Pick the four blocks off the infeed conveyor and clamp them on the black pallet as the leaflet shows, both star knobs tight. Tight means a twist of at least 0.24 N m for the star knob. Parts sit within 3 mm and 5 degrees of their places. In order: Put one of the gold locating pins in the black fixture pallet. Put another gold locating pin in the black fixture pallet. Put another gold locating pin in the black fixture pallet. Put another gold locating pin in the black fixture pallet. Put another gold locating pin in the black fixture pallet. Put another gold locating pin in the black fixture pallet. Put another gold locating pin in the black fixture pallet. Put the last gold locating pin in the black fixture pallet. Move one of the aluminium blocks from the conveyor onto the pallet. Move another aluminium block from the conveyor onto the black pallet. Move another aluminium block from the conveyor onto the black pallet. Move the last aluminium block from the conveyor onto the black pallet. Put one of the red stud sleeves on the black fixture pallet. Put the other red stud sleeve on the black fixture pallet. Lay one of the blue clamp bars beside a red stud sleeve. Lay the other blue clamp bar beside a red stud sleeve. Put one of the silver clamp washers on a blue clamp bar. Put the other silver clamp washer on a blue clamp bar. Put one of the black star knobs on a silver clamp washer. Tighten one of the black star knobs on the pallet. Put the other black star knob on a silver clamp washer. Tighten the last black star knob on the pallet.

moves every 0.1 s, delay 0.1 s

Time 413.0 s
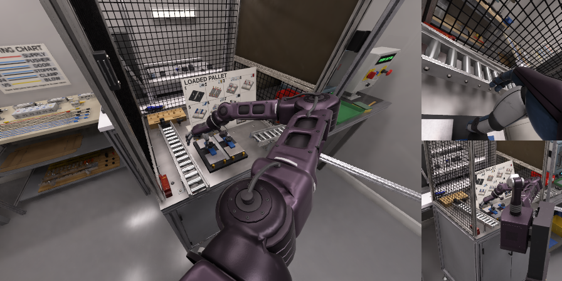C543 R489612363486599501401486509065t521503605i520581605m505581605r492533555l482533550e567551324 E440543

R504501515t489500499
R509500508t496494499
R512499502t499493500
R513499497t503492500
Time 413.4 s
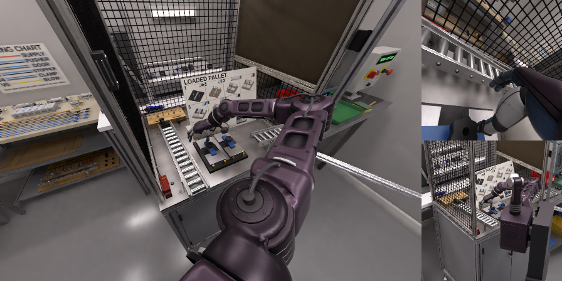C544 R491612368486599501401486509062t508506605i520581605m505581605r492533555l482533550e566552324 E440543

R512500493t506490500
R510500488t508489499
R506500485t511491499
R500500484t513495500
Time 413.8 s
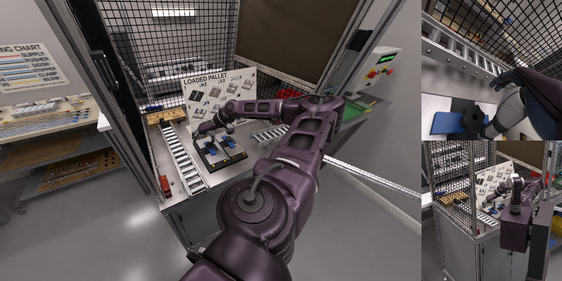C544 R496612365486599501401486508072t505496604i520581605m505581605r492533555l482533550e569551321 E440543

R494499485t512500501
R489499489t509503501
R486500494t504505501
R485501500t501506501
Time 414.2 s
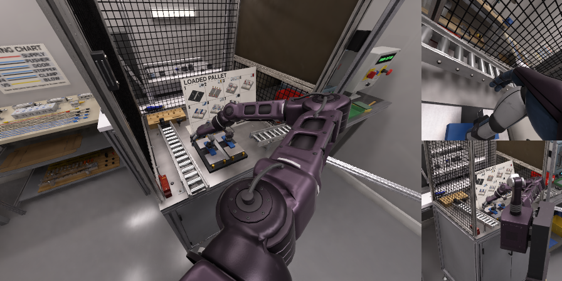C544 R493612361486599501401486509076t519492604i520581605m505581605r492533555l482533550e570549320 E440543

R486500504t498506501
R488500508t496506501
R491500512t495506501
R498500515t490505501
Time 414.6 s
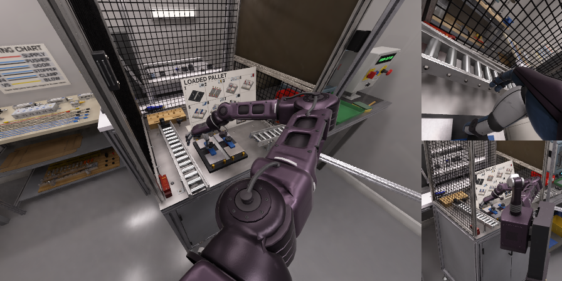C543 R488612364486599501401486509068t524500604i520581605m505581605r492533555l482533550e566551325 E440543

R505500515t488501501
R511501510t486497500
R515501504t488492499
R516501498t492488498
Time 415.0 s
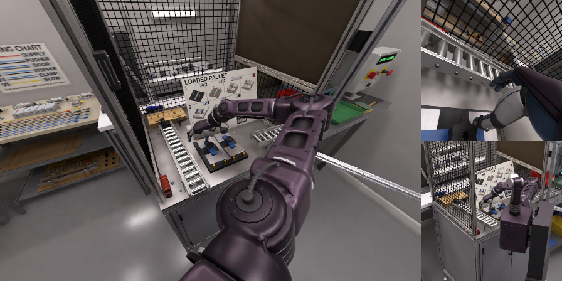C544 R491612368486599501401486509059t512509606i520581605m505581605r492533555l482533550e566552325 E440543

R514500493t497486498
R510500488t502486498
R506500486t506489499
R501500485t509493499
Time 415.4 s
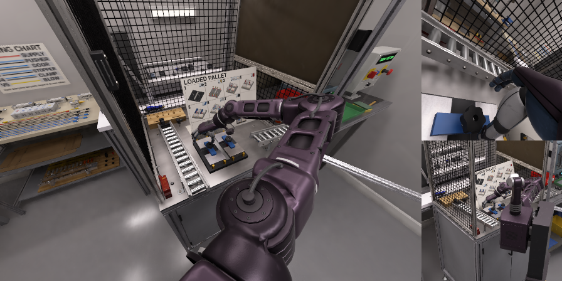C544 R495613365486599501401486509072t502496603i520581605m505581605r492533555l482533550e569550321 E440543

R496499486t511498500
R490499489t509503501
R486500494t507505502
R484501499t504507502
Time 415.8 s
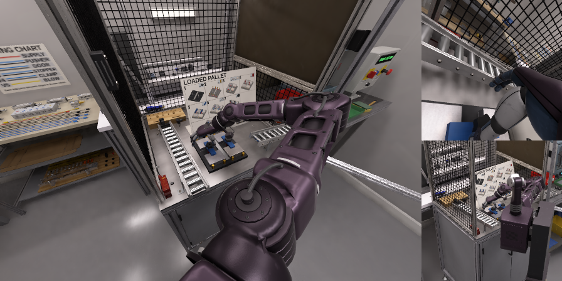C544 R493613361486599501401486509079t514489602i520581605m505581605r492533555l482533550e570549320 E440543

R485501504t500509502
R487500509t496510502
R490500513t494510502
R497500516t490508501
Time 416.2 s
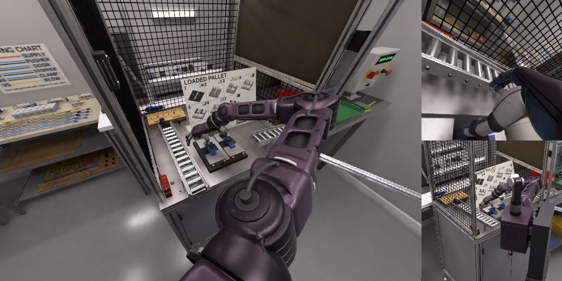C543 R488613363486599501401486509072t525496604i520581605m505581605r492533555l482533550e567550324 E440543

R505501516t487505501
R511501511t486499500
R514500504t489493499
R515500498t492489498
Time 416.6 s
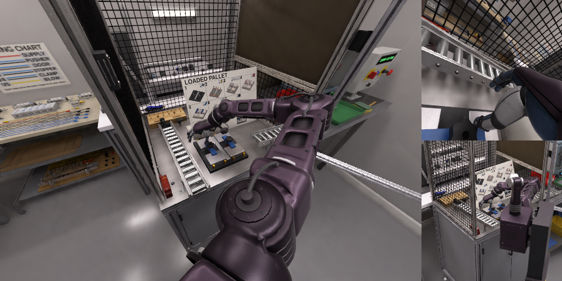C544 R491613368486599501401486509058t512510605i520581605m505581605r492533555l482533550e566551325 E440543

R514500493t497487498
R510500489t503486499
R506500486t507488499
R501500485t510492500
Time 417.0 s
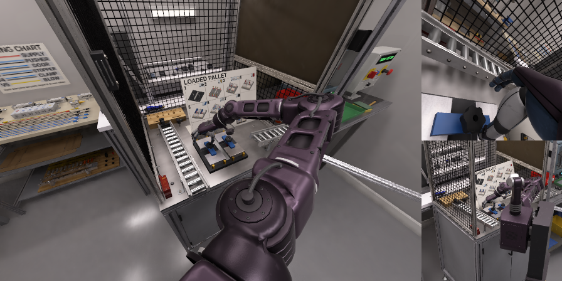C544 R495613364486599501401486508073t502495603i520581605m505581605r492533555l482533550e569550321 E440543

R496499486t512497501
R490499489t512501501
R486500493t510505502
R484500498t506508502
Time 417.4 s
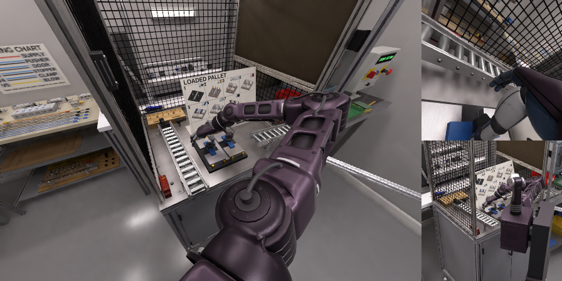C544 R493613361486599501401486509079t514489603i520581605m505581605r492533555l482533550e569549321 E440543

R485500504t501510502
R487500509t498511502
R490500513t496510502
R497501516t494508501
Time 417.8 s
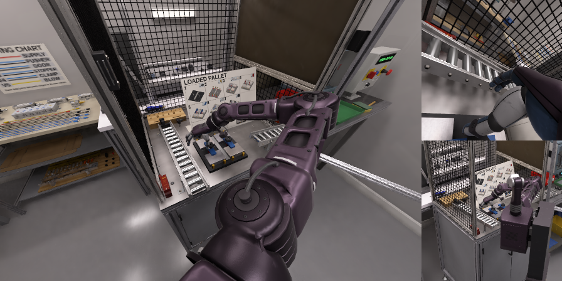C543 R488613363486599501401486509071t524497604i520581605m505581605r492533555l482533550e567550324 E440543

R505501516t492503500
R511500510t490498499
R514500503t488493499
R515501498t488488499
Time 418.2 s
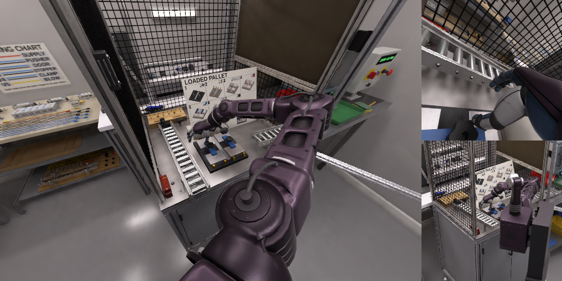C544 R491613368486599501401486509056t513512605i520581605m505581605r492533555l482533550e566551324 E440543

R515501494t493484499
R512501489t499482499
R508500487t505485499
R503500490t508490499
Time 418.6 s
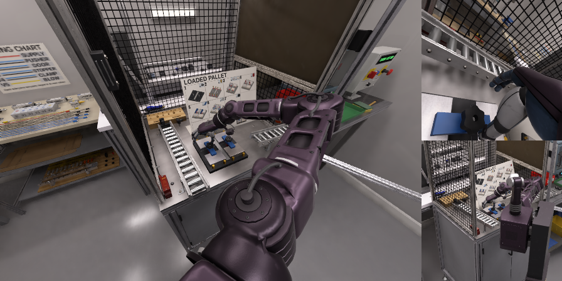C544 R495613365486599501401486509071t502497603i520581605m505581605r492533555l482533550e568550322 E440543

R500499495t510496500
Rt508500500
Rt505504501
R499500499t502507502
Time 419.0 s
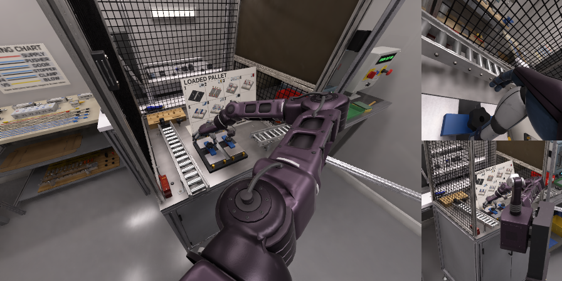C544 R496613364486599501401486509077t513491603i520581605m505581605r492533555l482533550e570549321 E440543

R497500494t500507502
R493500489t500508502
R489500490t502509502
R485499494t503511502
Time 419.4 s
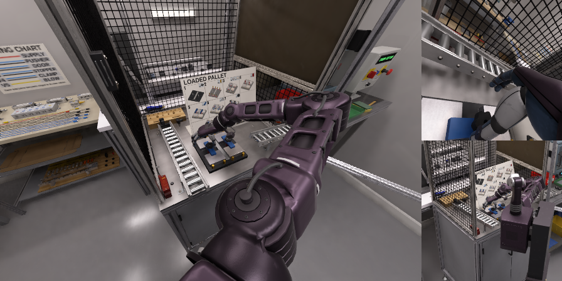C544 R495613361486599501401486509077t512491603i520581605m505581605r492533555l482533550e570549320 E440543

R483500499t501513502
R484500505t498514502
R486500510t495513501
R491500514t491509500
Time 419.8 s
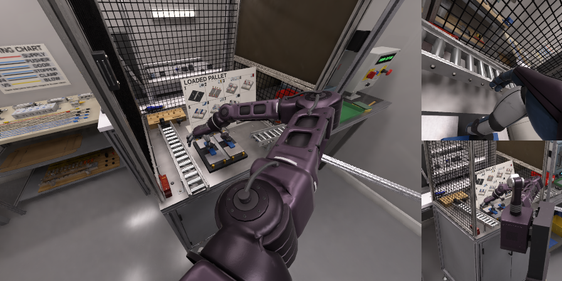C543 R489613362486599501401486509068t521500605i520581605m505581605r492533555l482533550e567549323 E440543

R498500516t490504500
R504500514t492498500
R509499508t496494500
R512499502t500493500
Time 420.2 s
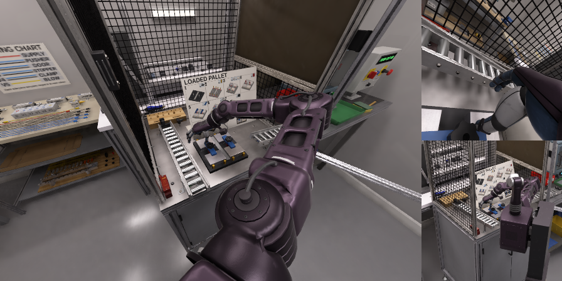C544 R490613367486599501401486509062t510506605i520581605m505581605r492533555l482533550e565551325 E440543

R513500497t502492499
R512500492t505490499
R509500488t507489499
R506500486t510491499
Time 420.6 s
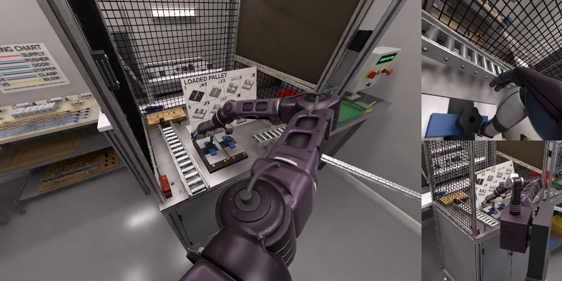C544 R495613366486599501401486508067t505501604i520581605m505581605r492533555l482533550e568550322 E440543

R502499489t512495500
Rt512500501
Rt509502501
R498500499t506504501
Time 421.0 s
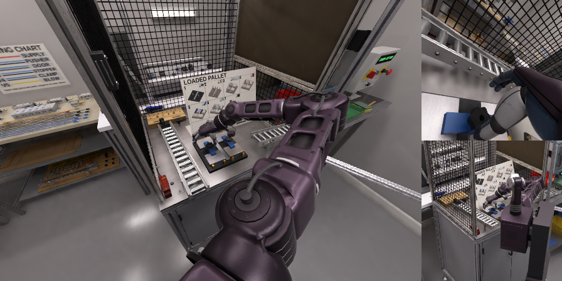C544 R496613364486599501401486508076t515492603i520581605m505581605r492533555l482533550e569549321 E440543

R500500499500501499500t499504501i500495500m500494500
R505501499500501495500t496505501i500489500m500488500
R509503499500499491500t495504501i500489500m500488500
R510503499500495491500t497506501i500501500m500500499
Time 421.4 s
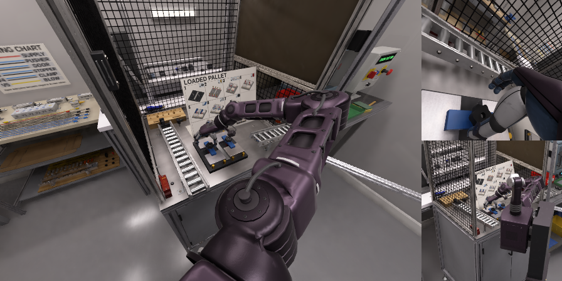C544 R499614363493600501401493509062t514496604i520571605m505570605r492533555l482533550e569547321 E440543

R508502499500490492500t499512501i500501500m500500499r500500499l500500499
R504501500500486495500t499510500i500496500m500497500r499500500l500500501
R501501500500483498500t499509500i500496500l500500501
R500500499500482500500t500506500i500496500r500500501
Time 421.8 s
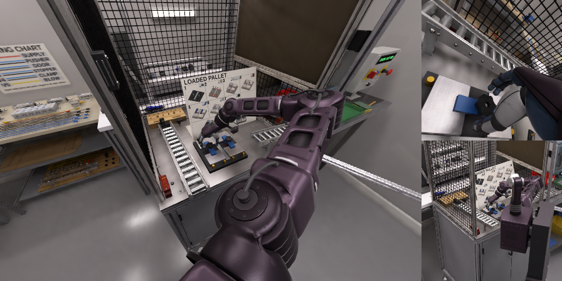C544 R501615363500600500400500492051t513506605i520570606m505569605r491533555l482533550e568548322 E440543

R500500499500482500500t500502500i500498500m500499500
R500500499500481500500t500502500
R500500499500481500500t500499500m500499500
R500500499500483500500t500504499i500497499m500497499r500500499l500500499
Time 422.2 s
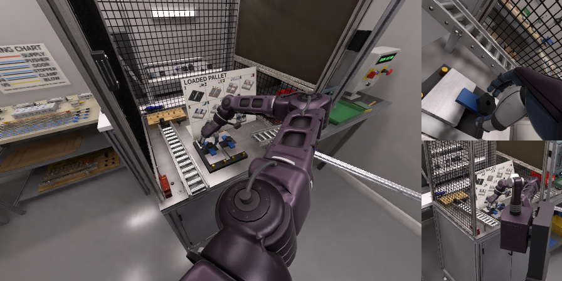C544 R502615363500600500408500461045t513510605i520567606m505567605r492533556l482533551e563552327 E440543

R500499499500484499500t500501500i500499500m500499500
R500499499500487499500t500506499i500497500m500498500l500500499
R499500499500490500500t500499500i500501500m500502501r500500501
Rt500499500r500500501
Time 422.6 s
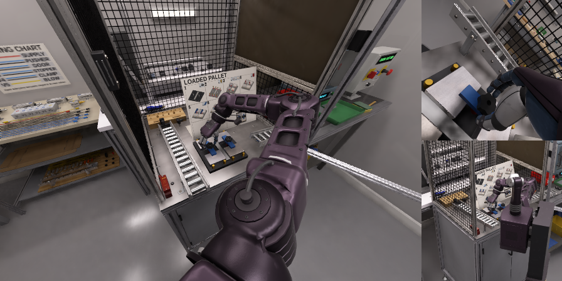C544 R502615363500600500417500445039t513513604i520565605m505565605r492533555l482533550e560553329 E440543

Rm500502500l500500501
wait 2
Rt500505500i500495500m500495500
hold
Rt500505500i500495500m500495500
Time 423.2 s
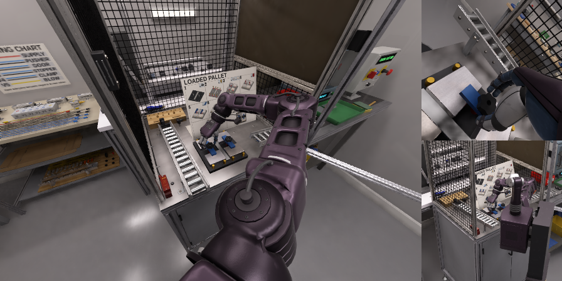C544 R502615363500600500418500443038t513514605i520564605m505565605r492533556l482533550e560554329 E440543

Rt500505500i500496500m500495500
Rt500505500i500496500m500495500
Rt500499500i500501500m500495500
Rt501508498i500497499m500497498r500500499l501500499
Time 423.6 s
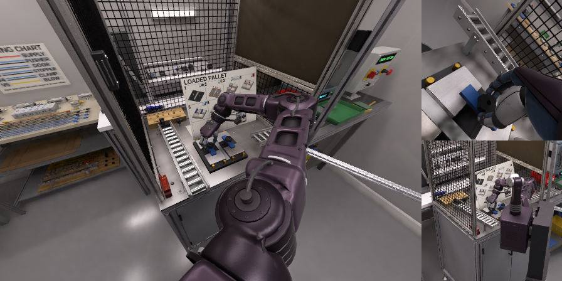C544 R502615363500600500418500443031t513517605i520561605m505559606r492533556l482533550e560554329 E440543

Rt502523493i499489497m500491496r500500498l501500498
R500500499t503534487i498484496m500485494r500500497
Ri498484496l501500498
Rt504532487i498483495m499484493r500500497l501500498
Rt504533487i499482495
Rt505536484i498481494m499482492r500500498l500500498
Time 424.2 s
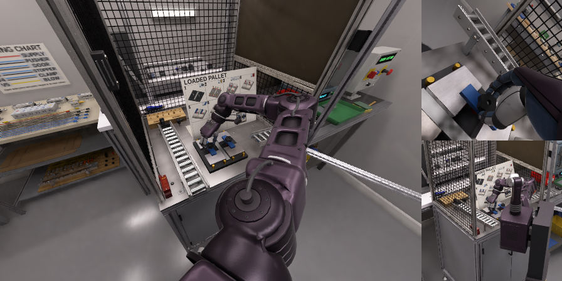C544 R502615363500600500418500443027t512519604i520560605m505559605r492533552l483533547e560554329 E440543

R499499498m500482493r500500498l500500498
R499499498500504500500r500500498
R499499498500512500500r500500498l500500498
R500499498500518500500
R500499498500519500500
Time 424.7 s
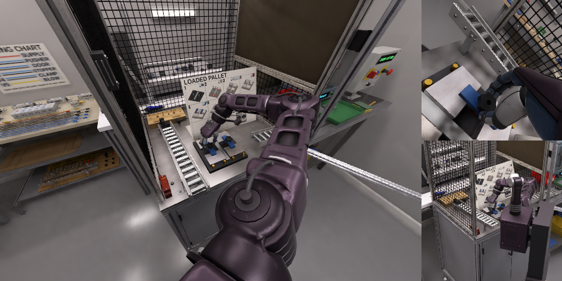C544 R502615363500600500414500450027t512519604i519560605m506558605r492533550l482533545e561553328 E440543

R499499498500520500500r500501499l500501499
R499499498500520500500
R499499498500520500500
R499499499500520500500
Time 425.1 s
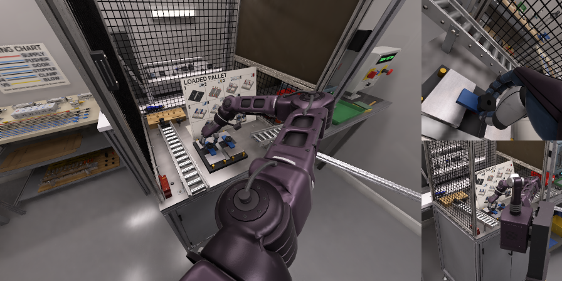C544 R502615363500600500403500477027t511519604i519559605m506559605r492534548l482534543e566550324 E440543

R499499498500520500500r499501499l500501499
R499499498500520500500
R499499499500520500500
R499499499500520500500t508536483r500501499
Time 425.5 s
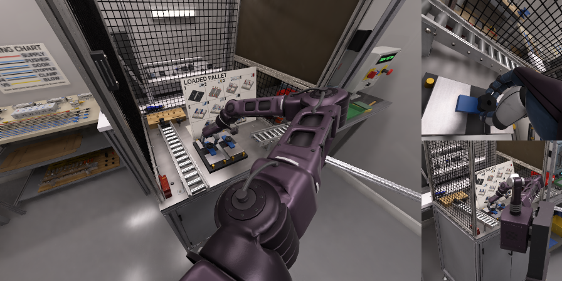C544 R502615363500600500400500506027t511519604i519559605m506559605r492535548l482535543e569546321 E440543

R499499498500519500500
R499499498500519500500
R499499499501520500500
R499499499501520499500e489476501
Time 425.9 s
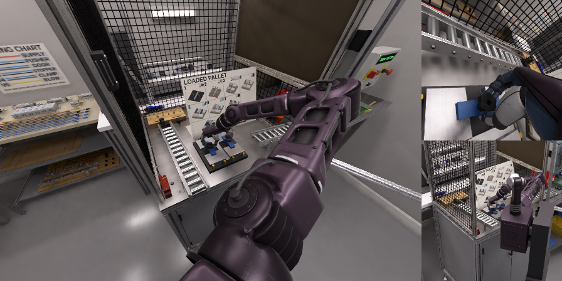C544 R502615363500600500406500535027t512519604i519560605m506559605r492535547l482535542e569539319 E440543

R499499498500520500500e490481501
R498499497499520500500
R498499498500519500500
R498499498501520500500
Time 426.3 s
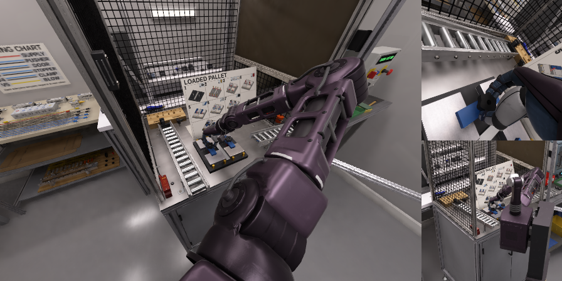C544 R503615363501600499421501561027t512520604i519560605m506559605r492535547l482535542e566532319 E440543

R498499498501520500500
R498499499500520500500
R498499499500520500500
R498499499500520500500
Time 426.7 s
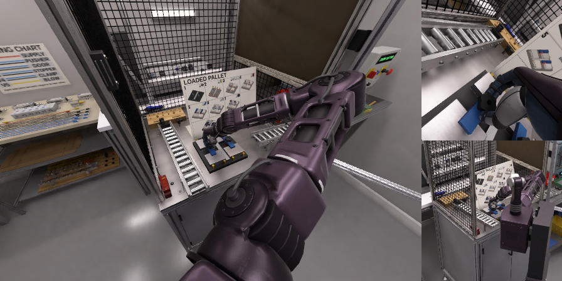C544 R502615363500600500445500584027t511519604i520560605m506559605r492535547l482535542e569539319 E440543

R498499499500520500500
R498499499500520499500
R498499499500520499500t509536484m499481492r500501500
R498499499500520500500
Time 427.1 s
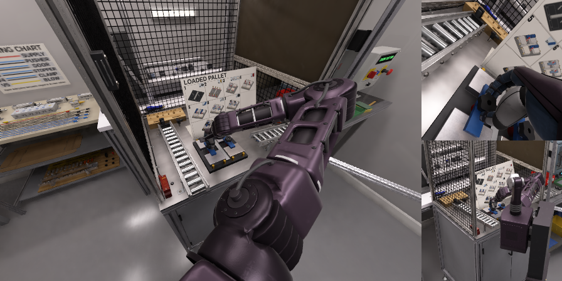C544 R502615363500600500468500595027t510520604i520560605m506559605r492535547l482535542e568542321 E440543

R499499499500520500500
R498499499500520499500
R498499499500516499500
hold
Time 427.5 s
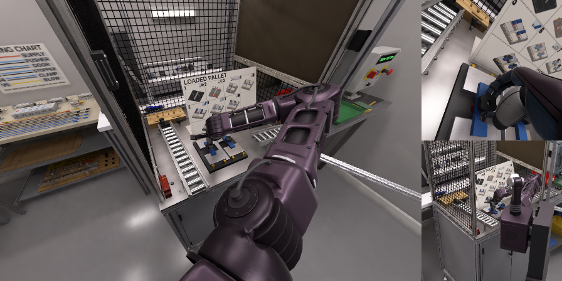C544 R502615363500600500497500600027t510520604i520559605m506559605r492536547l482535542e565546324 E440543

Rt512536484m498480491
hold
hold
Rt506520495i499490498m500490497
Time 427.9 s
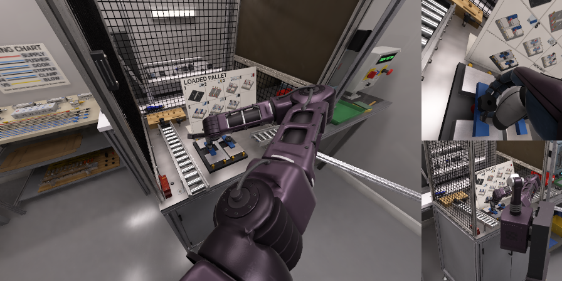C544 R502615363500600500503500600027t511520604i520560605m505559605r492536547l482535542e564546325 E440543

Rt499500500i500499500m501500500
Rt499498500i500502500m501502500
Rt500497500i500504500m501504500
Rt501491500i500509500m500508500r500500501l500500501
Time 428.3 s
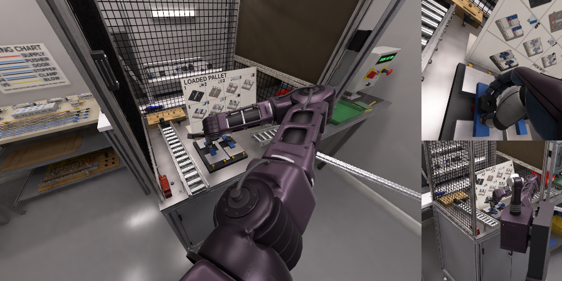C544 R502615363500600500503500600033t509517604i520562605m506562605r492536547l482535542e564547326 E440543

Rt503492500i500508500m500508500r500497503l500499502
Rt502496500i500503500m499503500r500499504l500498505
Rt502500500i500499500r500498504l500499503
Rr500500505l500500502
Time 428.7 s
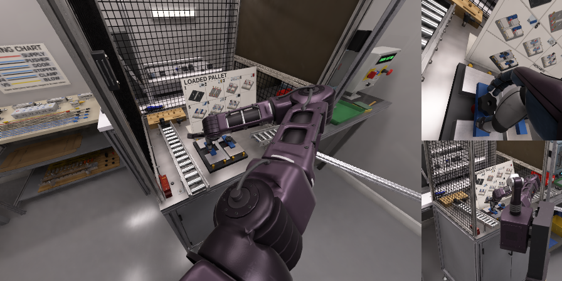C544 R502615363500600500504500600045t512510604i520568605m505568606r492534551l482533546e564547326 E440543

Rt501501500l501500501
hold
Rr500500502l500500501
R500499500500498500500l500500501
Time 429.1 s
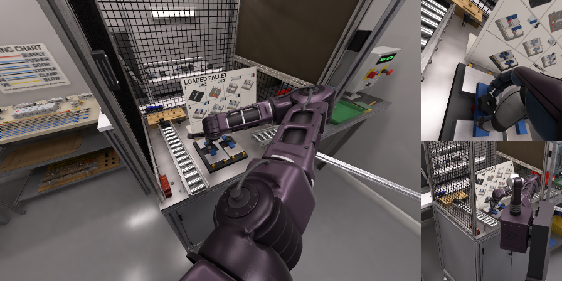C544 R502615363500600500504500600044t512511604i520567605m505568606r492534555l482533547e564547326 E440543

R500499500500492500500l500500501
R499500499500488500500l500500501
R499500499500487500500l500500501
R499500499500487500500l500500501
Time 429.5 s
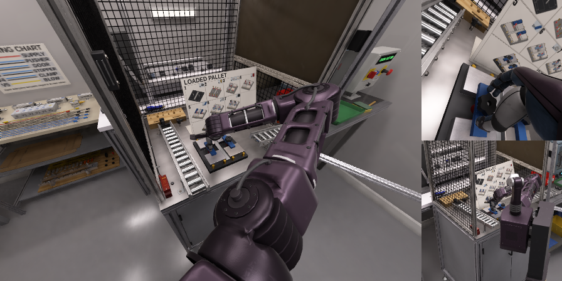C544 R502615363500600500489500599044t512511604i520567605m505568606r492534556l482533549e566544324 E440543

R499500499500487500500
R500499499500488500500l500500501
R499499499500488500500
R499500499500487500500e505498495
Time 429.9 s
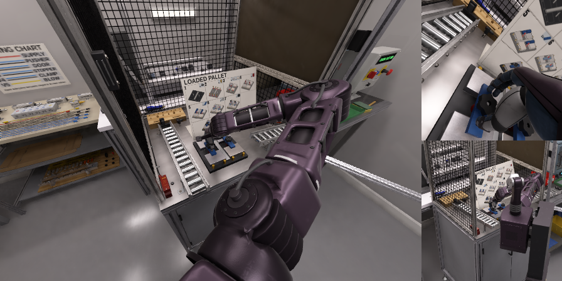C544 R502615363500600500472500596044t512511604i520567605m505568606r492534556l482533550e567542322 E440543

R499500499500487500500
R499500500500487500500
R499500500500487500500
R499499499500487500500
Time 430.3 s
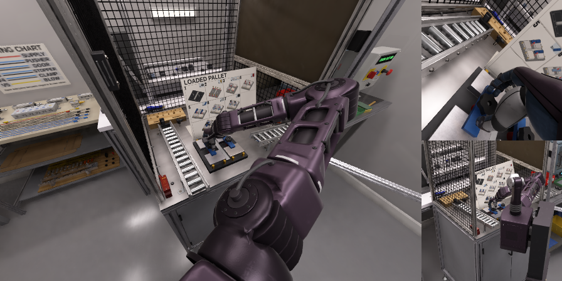C544 R502615363501600500454501589044t512511604i520567605m505568606r492534556l482533550e569541320 E440543

R499499499500488501500
R499500499500488500500
R500500499500487500500
R500500499500487500500
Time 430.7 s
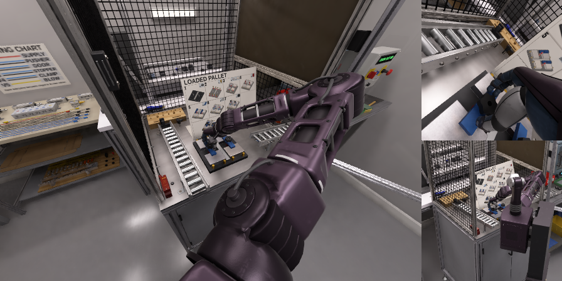C544 R502615363500600500438500578044t512511604i520567605m505568606r492534556l482533550e569538319 E440543

R499500499500487500500
R499500499500487500500
R499499499500488500500
R499499500500491500500
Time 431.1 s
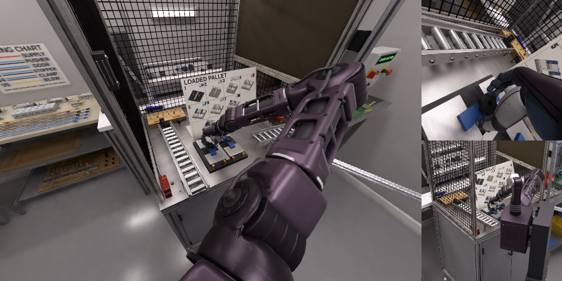C544 R502615363500600500423500564044t512511604i520567605m505568606r492534556l482533550e567533319 E440543

R499500500500495500500
R499500499
hold
hold
